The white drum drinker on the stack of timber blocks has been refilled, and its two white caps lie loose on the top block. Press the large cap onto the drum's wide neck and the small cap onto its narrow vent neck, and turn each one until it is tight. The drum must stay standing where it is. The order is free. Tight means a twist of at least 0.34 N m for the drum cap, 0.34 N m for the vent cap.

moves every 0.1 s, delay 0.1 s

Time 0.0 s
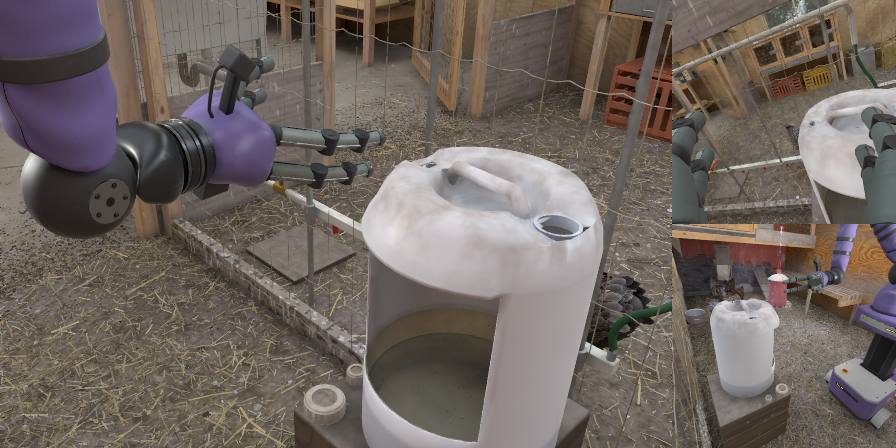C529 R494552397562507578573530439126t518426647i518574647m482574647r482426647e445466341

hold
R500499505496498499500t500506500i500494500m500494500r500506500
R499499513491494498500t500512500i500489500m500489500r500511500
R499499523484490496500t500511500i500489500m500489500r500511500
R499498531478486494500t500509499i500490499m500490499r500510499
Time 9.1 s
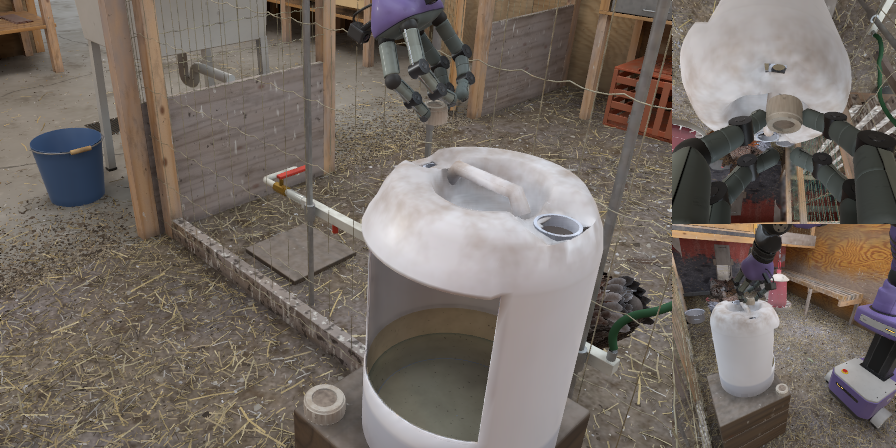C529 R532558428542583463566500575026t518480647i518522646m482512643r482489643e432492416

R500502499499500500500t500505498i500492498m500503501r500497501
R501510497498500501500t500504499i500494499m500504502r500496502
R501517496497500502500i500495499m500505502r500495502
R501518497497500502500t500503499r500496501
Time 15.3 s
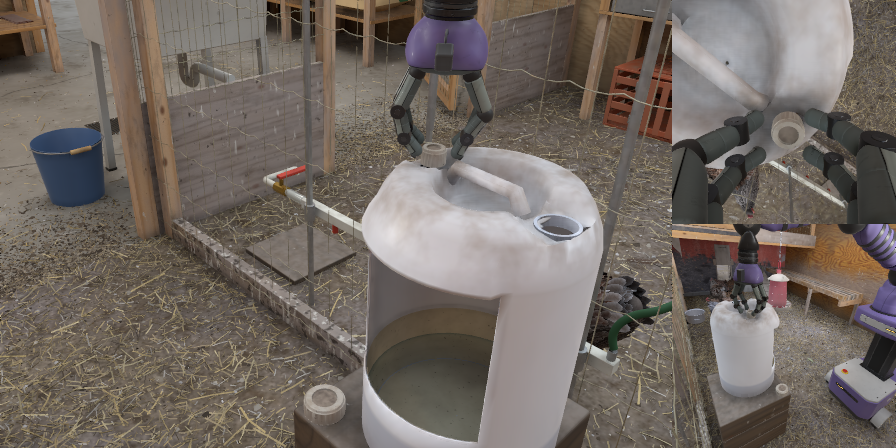C529 R532571428500600500401500516033t518476647i518525647m482525646r482475646e459496390

Rt500503500i500495499m500497500r500504500
R498501499t501504500i500494499m500495500r500505500
Rt501505500i500494500
R498501500t501505500i500495500m500495500r500505500
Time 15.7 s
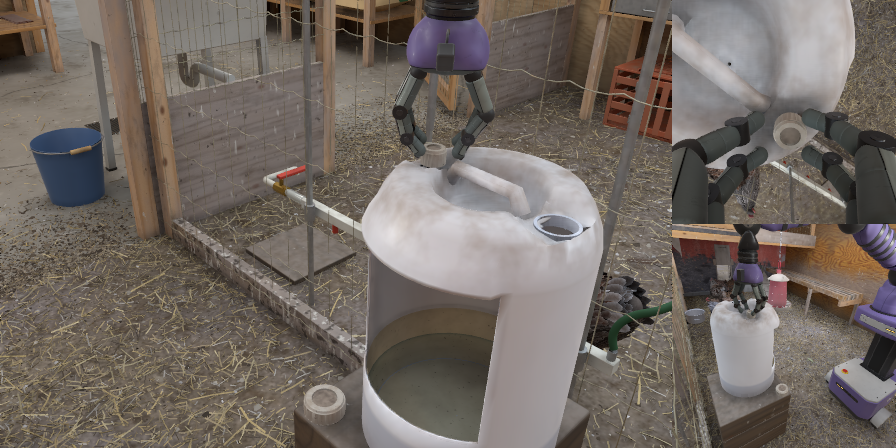C529 R532571428500600500401500516027t518478647i518521646m482521646r482479647e459496390

Rt500504500i500496500m500495500r500505500
Rt500504500i500495500m500495500r500505500
Rt500505500i500495500m500495500r500505500
Rt500504500i500495500m500495500r500505500
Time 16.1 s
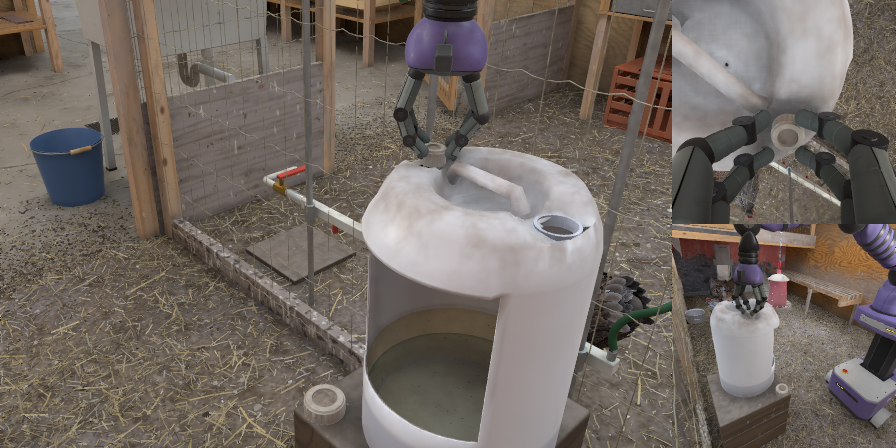C529 R532571428500600500401500516015t518484646i518516647m482516647r482484647e459496390

R500500500t500505500i500495500m500495500r500505500
Rt500505500i500495500m500501500r500505500
R501500499t500505500i500495500r500505500
Rt500505500i500494500r500505500
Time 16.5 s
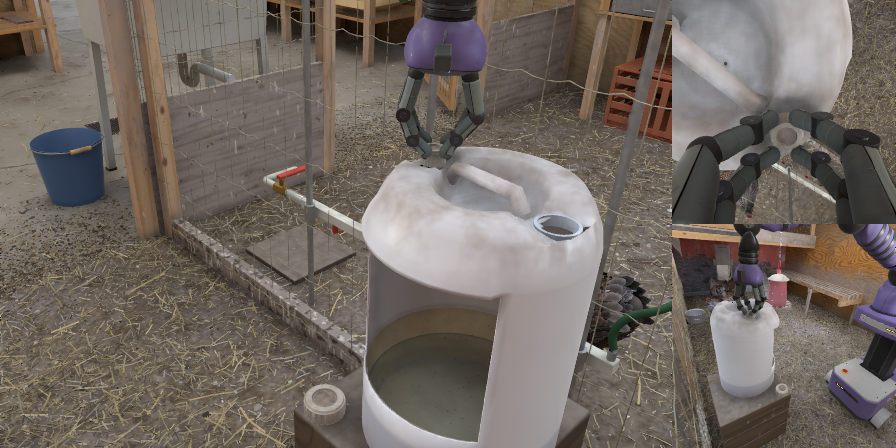C529 R532571428500600500401500516004t518491646i518511647m482515647r482490647e459496390

Rt500505500i500493499r500505500
R500500500t500502499i500493497m500495498r500505498
Rt500514493i500475487m500476490r500522488
Rt500524485i500461474m500462478r500536475
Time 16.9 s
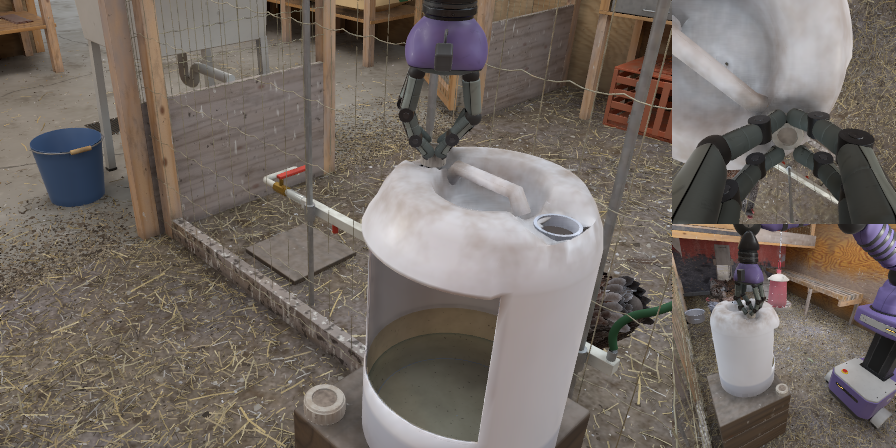C529 R532571428499600500401499517000t518495646i518510647m482514646r482494646e459496390

R499501500500501499500t500527481i500455466m500457471r500541468
R497504501500505499500t500524482i500457467m500458471
R496506503500511500500t500523484i500458469m500460473r500540470
R497507502500520501500t499524483i500457467m500459471r500542467
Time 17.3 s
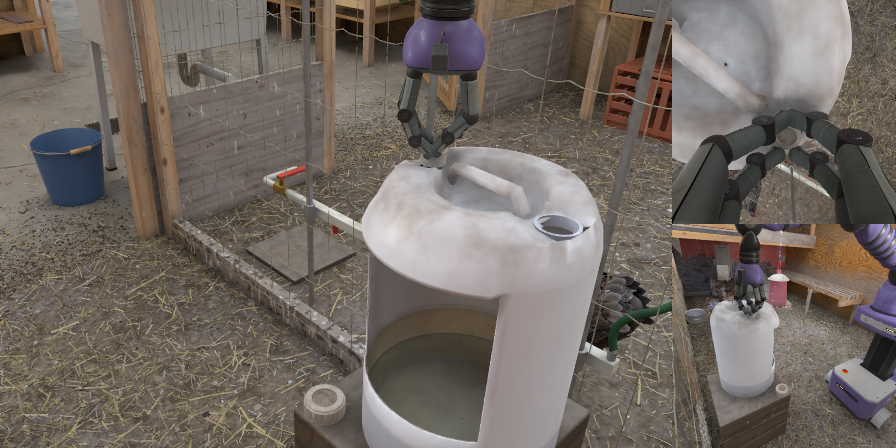C529 R531571428501600500402501522000t519500644i518508647m482511646r482493647e458494390

R497508502500530502500
R498508502500541502500
R498508502500549501500e497505512
R498508503499552501500
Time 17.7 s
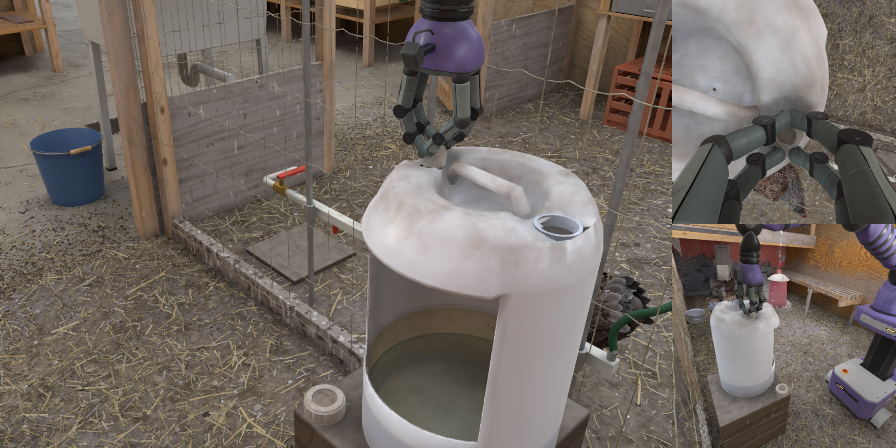C529 R531571428501600501433500574000t519500644i518508647m482511646r482493647e457495393

R498508503500553501500
R499508503500553501500
R499508503500552501500
R499508504500552501500
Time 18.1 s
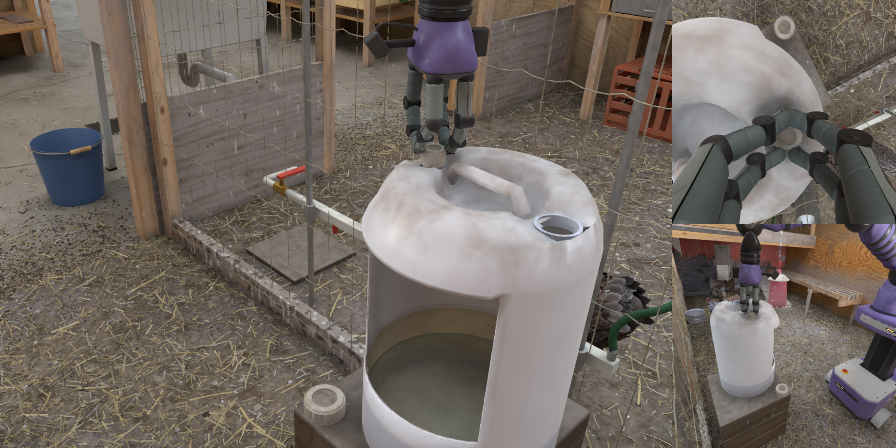C529 R531571428501600500506500600000t519500644i518508647m482511646r482493647e455496396

R500508503501553500500
R500508503501553500500
R500508503501553501500
R501508501500553501500e499510510
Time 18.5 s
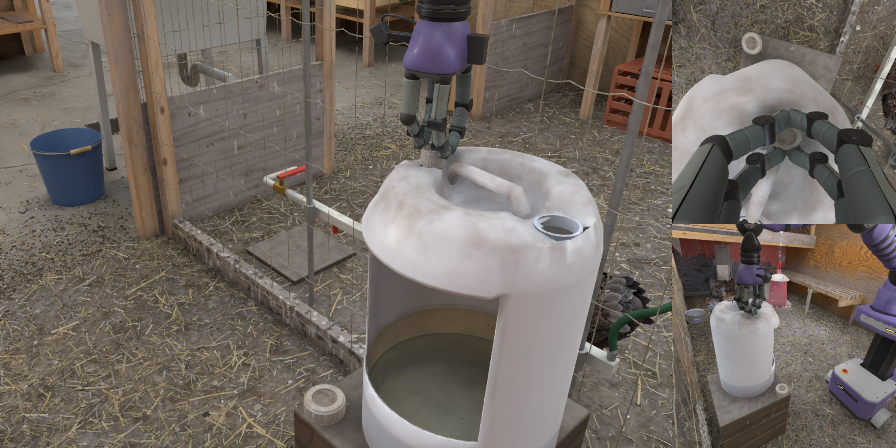C529 R531571428501600500569500572000t519500644i518508647m482511646r482493647e454497399

R501508501500552500500e498508510
R501508501500552500500e498507508
R501508501501553500500e499507507
R501508501501553500500e498507507
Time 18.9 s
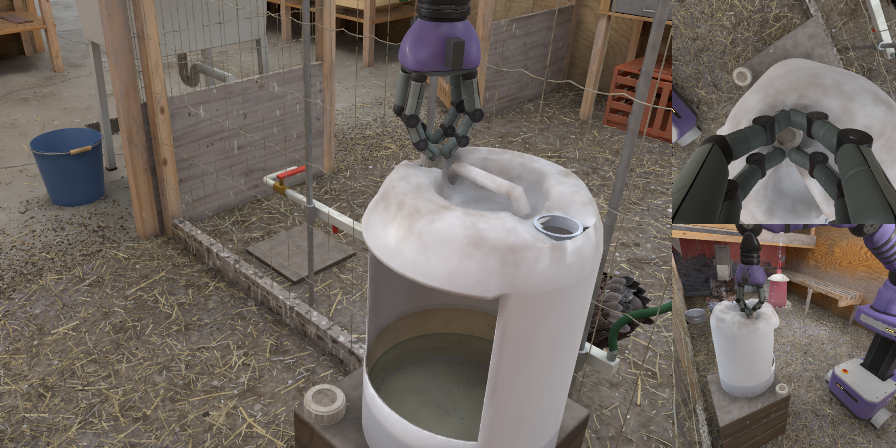C529 R530572428500600499600500502000t519500644i518508647m482511646r482493647e452499402

R501508500501553500500
R501508500500553500500
R501508500500553500500
R500508499501553500500
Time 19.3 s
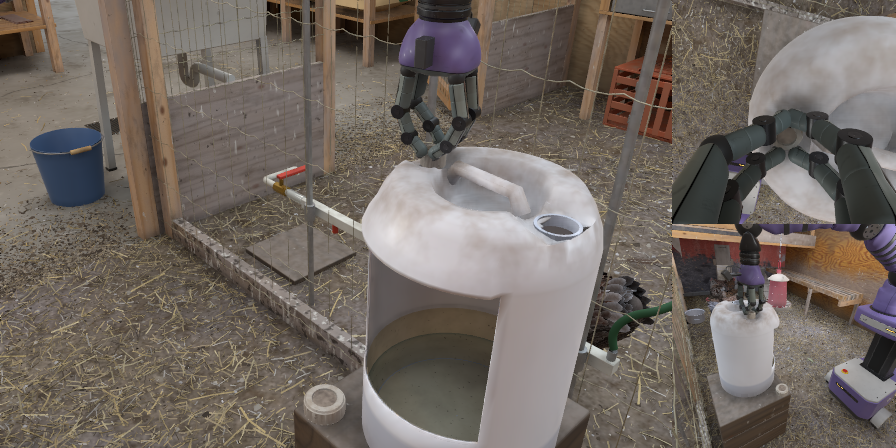C529 R531572429500600499571499430000t519500644i518508647m482511646r482493647e452501405

R500508499501553500500
R500508499500553500500
R499508499500553500500
R499508499500553500500
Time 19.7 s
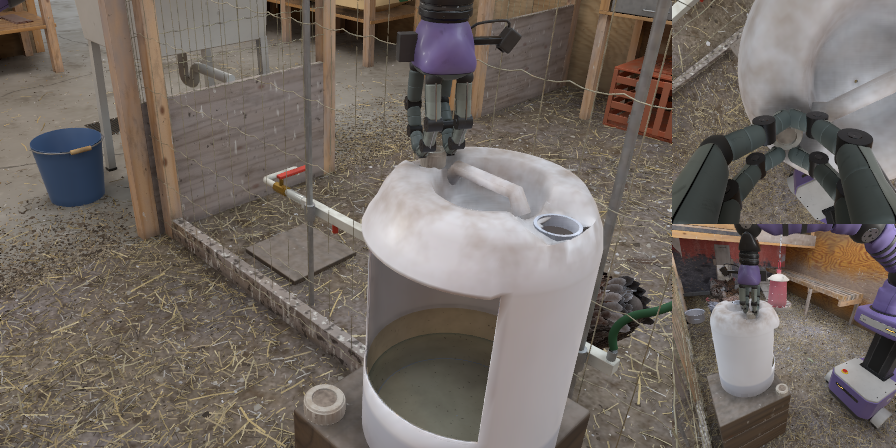C529 R531572429500600500500500400000t519500644i518508647m482511646r482493647e451503406

R499508499499550500500e497508509
R498508500499542500500e497508509
R498508500500531500500e497505507
R498508499500517500500
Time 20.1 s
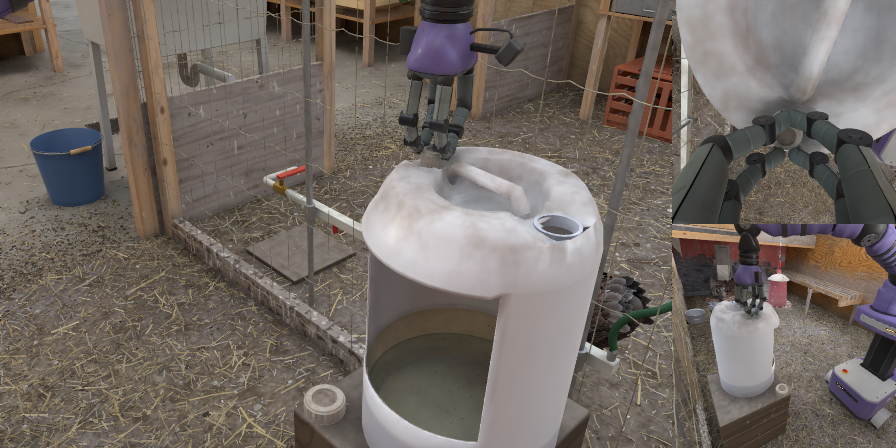C529 R531572429500600501437501422000t519500644i518508647m482511646r482493647e451505408

R498508500
hold
R497508501
R498508500
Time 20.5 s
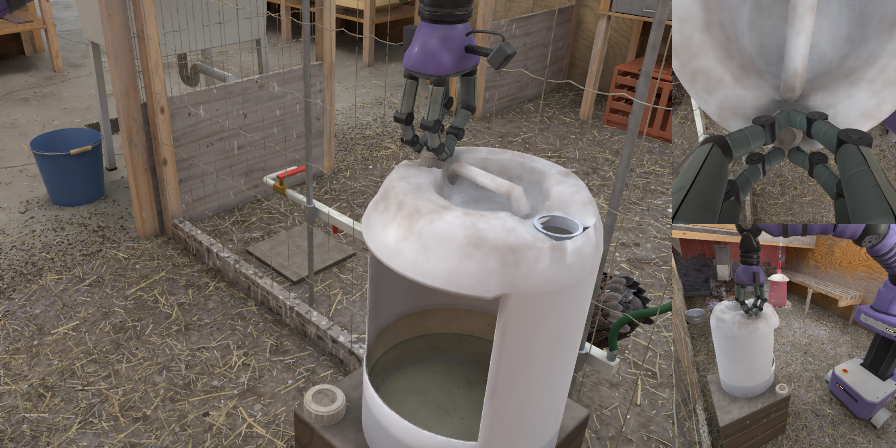C529 R531572429501600501430502429000t519500644i518508647m482511646r482493647e450505408

hold
R498508500499500501500
hold
hold
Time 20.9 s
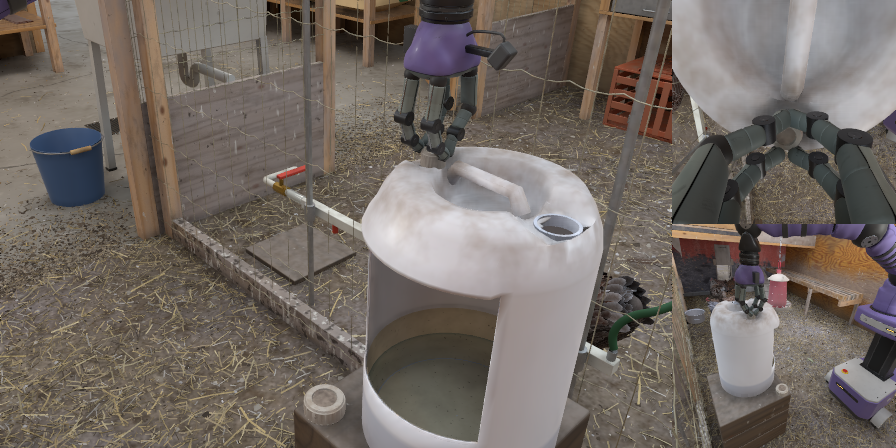C529 R531572429501600501430501428000t519500644i518508647m482511646r482493647e450505408

R498504500t499522484i500458468m500461472r500541468
R497500501499498501500t499511492i500471481m500473484r500528482
R497497501499487500500t499492500i500496495m500495496r500503495
R498495501499473500500t499481503i500511500m500509501r500488500
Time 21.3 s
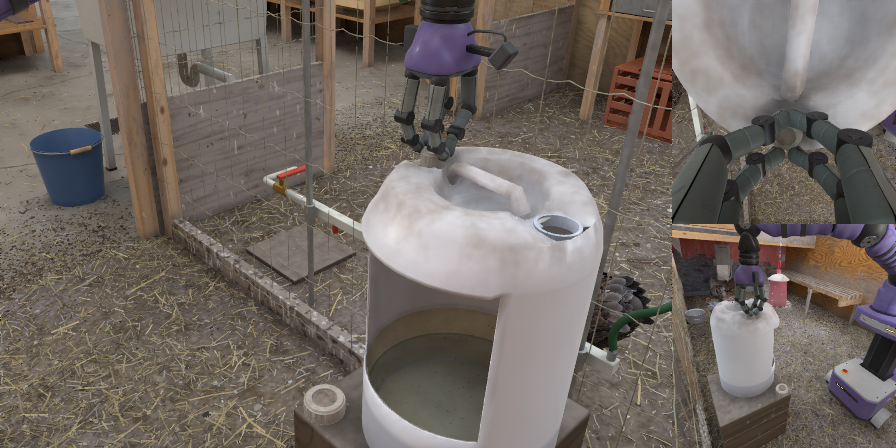C529 R531572428500600500441500420000t519495643i518508646m482510645r482492646e450505408

R498495501500461500500i500513500m500511501r500486500
R499497500500452500500i500514501m500512503
R499500500500449500500i500506501m500505501r500494501
R500500500500448500500i500501500m500501500r500499500
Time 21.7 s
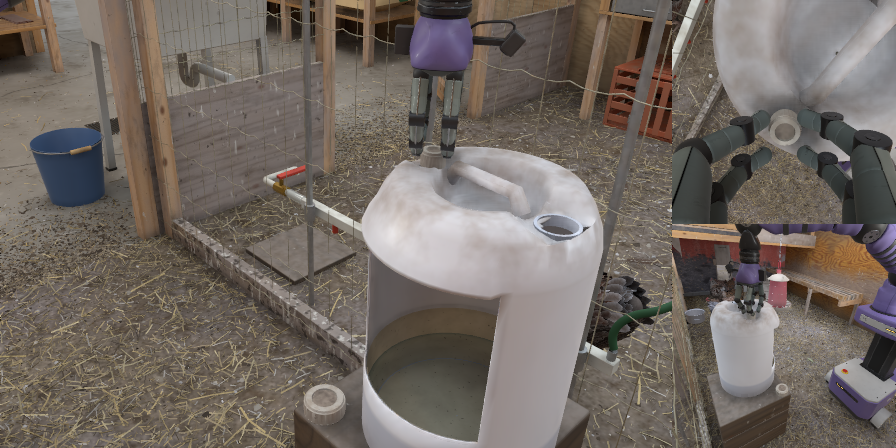C529 R531571429500600500499500400025t518481646i518522647m482521647r482479646e451502406

R500500500500448500500e502498497
R500500500500448500500r500501500
R500499500500448500500
R500499499500448500500
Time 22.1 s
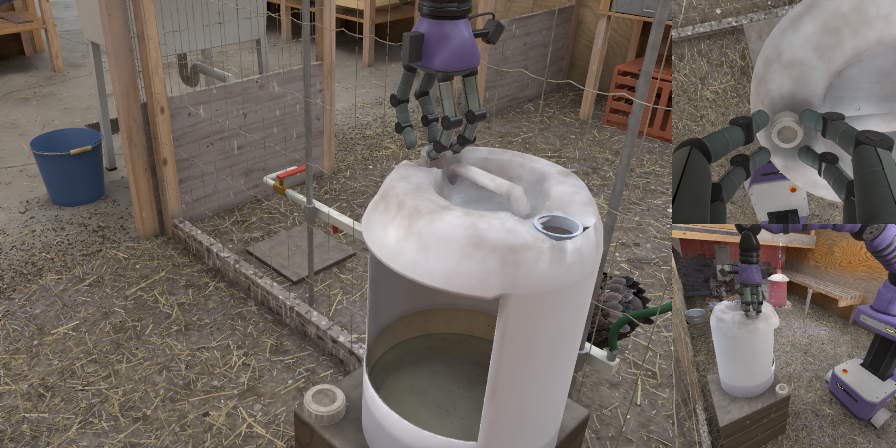C529 R531571428500600500577500437024t518480647i518521647m482520647r482480646e452500404

R500499499500448500500
R500500501500448500500
R499500501500449500500
R499500501500448500500
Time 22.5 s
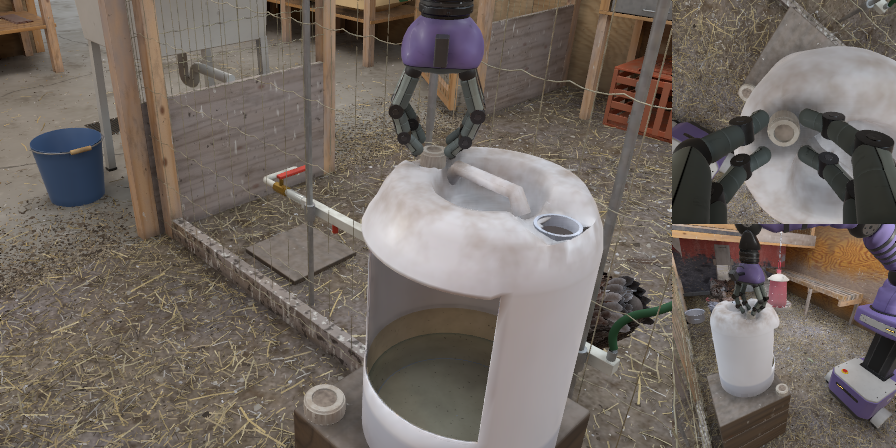C529 R531571429500600500599500511024t518480647i518521647m482520647r482480647e453498401

R499500501500448500500e502498497
R500499500500448500500
R500500499500448500500
R500500499500450500500
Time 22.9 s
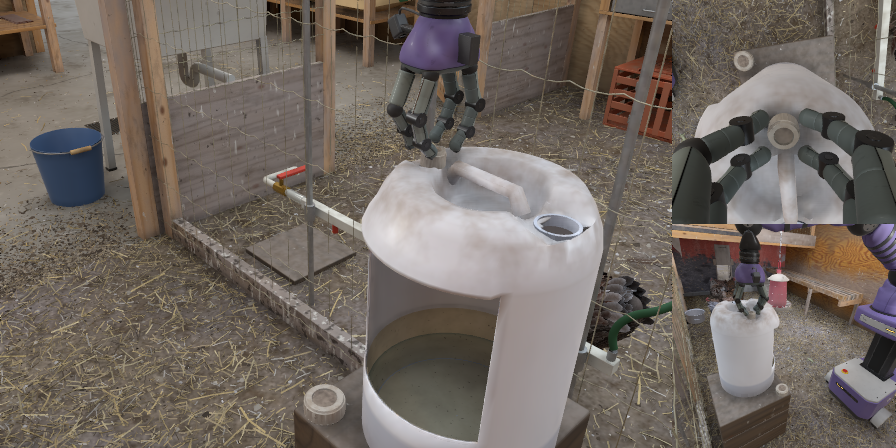C529 R531571429500600500569500572024t518480647i518521647m482520647r482480647e454497399

R500501500500458500500
R501502499500467500500
R500504499500481500500
R500504500
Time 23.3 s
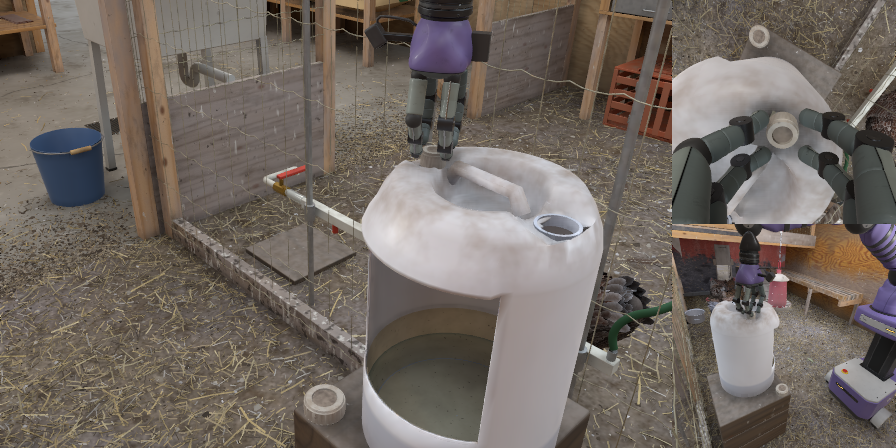C529 R531572429500600500526500597024t518480647i518521647m482520647r482480647e455496397

R500502500
hold
hold
hold
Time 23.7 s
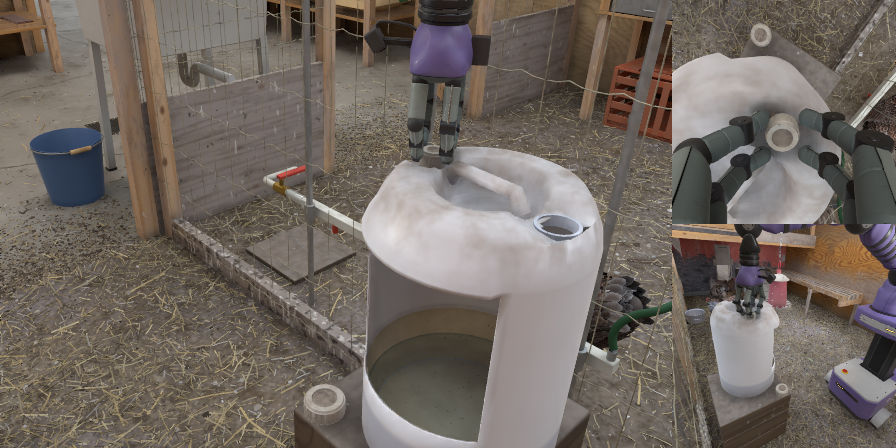C529 R531573429500600500526500597024t518480647i518521647m482520647r482480647e455496397

hold
hold
R497500500
hold
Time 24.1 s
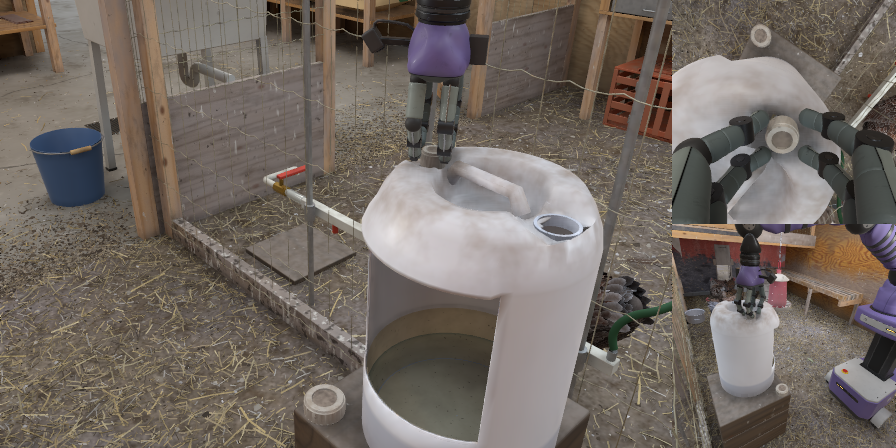C529 R530573429500600500526500597024t518480647i518521647m482520647r482480647e454496397

hold
hold
hold
Rt500501500i500499500m500499500r500501500
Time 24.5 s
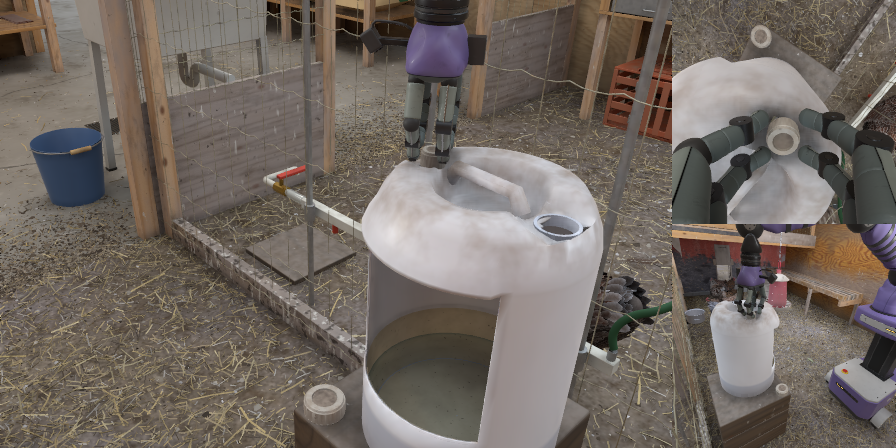C529 R530572429500600500526500597024t518480647i518521647m482520647r482480647e454496397

Rt500505500i500495500m500495500r500505500
hold
Rt500505500i500495500m500495500r500505500
Rt500505500i500495500m500495500r500499500
